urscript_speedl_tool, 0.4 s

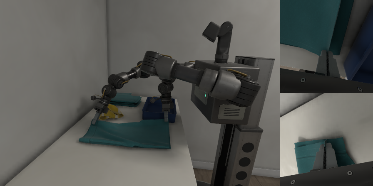R -265 457 929, -39 83 -40, 4 45 89, 3. L 180 447 978, 8 100 -1, 13 0 99, 2. Base. Camera 503, 1 27 96, 100 -3 0

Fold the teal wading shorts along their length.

speedl(in_tool([-0.002, 0.025, 0.007, 0.38, -0.04, 0.07]), a=5) # right
rq_move(255) # right
speedl(in_tool([0.002, 0.031, 0.031, -0.01, -0.04, 0.00]), a=5) # left
rq_move(255) # left
set_base([0.000, 0.000, 0.000])
